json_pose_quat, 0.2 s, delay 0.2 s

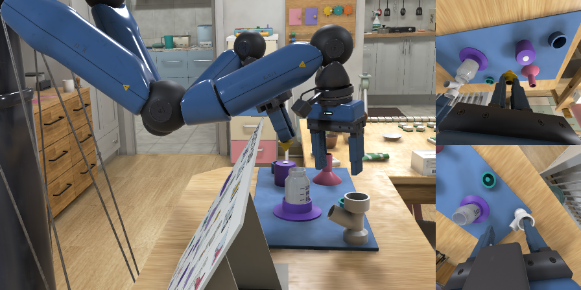R 679 -130 965, 8 5 -99, 87 -49 5, 64. L 564 95 966, 39 -8 -92, 25 97 2, 16. Base. Camera 654 -1063 1255, -21 94 -26, 98 21 -3
{"right": {"position": [0.679, -0.130, 0.965], "rotation": [0.003, -0.863, -0.503, -0.050], "gripper": 0.064}, "left": {"position": [0.564, 0.095, 0.966], "rotation": [0.203, 0.123, 0.971, -0.017], "gripper": 0.016}, "base": [0.000, 0.000, 0.000]}

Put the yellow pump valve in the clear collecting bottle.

{"right": {"position": [0.713, -0.163, 0.957], "rotation": [-0.001, -0.826, -0.563, -0.001]}, "left": {"position": [0.587, 0.001, 0.981], "rotation": [0.203, 0.160, 0.966, -0.031], "gripper": 0.010}}
